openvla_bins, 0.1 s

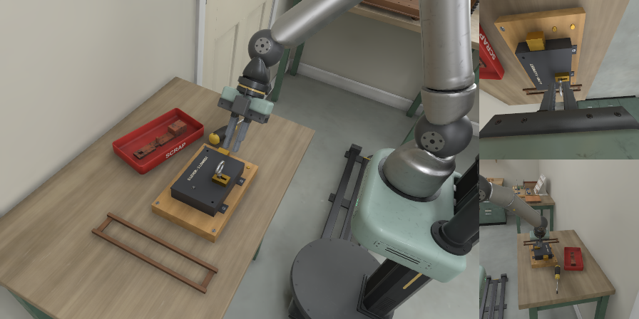R -18 -34 768, -33 91 25, 89 39 -22, 13. Camera 665, 12 -69 -72

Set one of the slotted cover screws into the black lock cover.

130 128 138 141 133 125 29
